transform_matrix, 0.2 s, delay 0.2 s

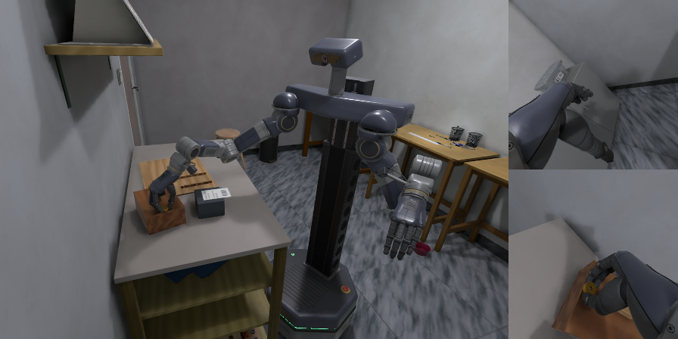R 674 -266 98, 0 0 -100, 98 -19 0, 15, tips 16 31 124, 24 61 125, 6 61 125, -10 41 57, -21 41 52. L 341 419 172, 20 4 -98, -96 -17 -20, 96, tips 15 12 123, 21 -106 124, 4 -106 125, -13 -107 122, -28 -104 102. Base. Camera 1046 569 680, -64 -64 -44, -72 70 3
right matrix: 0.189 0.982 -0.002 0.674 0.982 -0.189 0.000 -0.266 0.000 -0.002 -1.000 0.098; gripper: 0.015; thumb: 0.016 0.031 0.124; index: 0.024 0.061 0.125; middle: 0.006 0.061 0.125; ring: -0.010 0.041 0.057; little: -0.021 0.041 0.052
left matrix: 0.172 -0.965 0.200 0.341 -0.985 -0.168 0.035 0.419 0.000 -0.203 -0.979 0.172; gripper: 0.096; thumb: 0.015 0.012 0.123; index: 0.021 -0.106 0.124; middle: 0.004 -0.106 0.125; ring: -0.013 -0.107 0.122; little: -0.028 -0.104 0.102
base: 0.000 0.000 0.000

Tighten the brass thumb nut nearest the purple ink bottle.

right matrix: 0.307 0.952 0.006 0.674 0.952 -0.307 -0.001 -0.266 0.001 0.006 -1.000 0.100; gripper: 0.000; thumb: 0.017 0.054 0.115; index: 0.022 0.049 0.121; middle: 0.006 0.051 0.121; ring: -0.010 0.043 0.056; little: -0.021 0.042 0.051
left matrix: 0.172 -0.964 0.201 0.341 -0.985 -0.168 0.035 0.419 0.000 -0.204 -0.979 0.172
